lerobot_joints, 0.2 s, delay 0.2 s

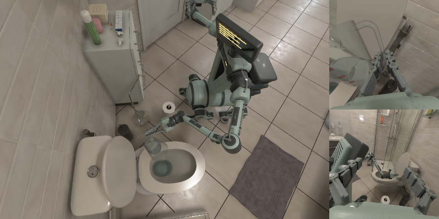R joints 74 59 -12 126 -45 58 0, 319 -82 1039, 8 99 -7, 100 -8 -4, 116. L joints 91 70 -123 118 -17 -74 -26, 634 415 600, 91 39 -12, 39 -71 58, 9. Torso joints 48. Camera 575 661 1518, -6 -41 -91, -100 7 3
{"right_j1.pos": 73.7, "right_j2.pos": 58.8, "right_j3.pos": -12.0, "right_j4.pos": 125.5, "right_j5.pos": -44.5, "right_j6.pos": 57.9, "right_j7.pos": 0.4, "right_grip.pos": 100, "left_j1.pos": 90.8, "left_j2.pos": 70.1, "left_j3.pos": -123.4, "left_j4.pos": 117.8, "left_j5.pos": -17.3, "left_j6.pos": -73.7, "left_j7.pos": -26.2, "left_grip.pos": 8, "t1.pos": 48.3}

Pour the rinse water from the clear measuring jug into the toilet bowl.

{"right_j1.pos": 73.6, "right_j2.pos": 58.9, "right_j3.pos": -11.9, "right_j4.pos": 125.5, "right_j5.pos": -44.5, "right_j6.pos": 57.9, "right_j7.pos": 0.4, "right_grip.pos": 100, "left_j1.pos": 91.0, "left_j2.pos": 70.0, "left_j3.pos": -123.3, "left_j4.pos": 117.8, "left_j5.pos": -16.9, "left_j6.pos": -73.8, "left_j7.pos": -27.0, "left_grip.pos": 0, "t1.pos": 48.5}
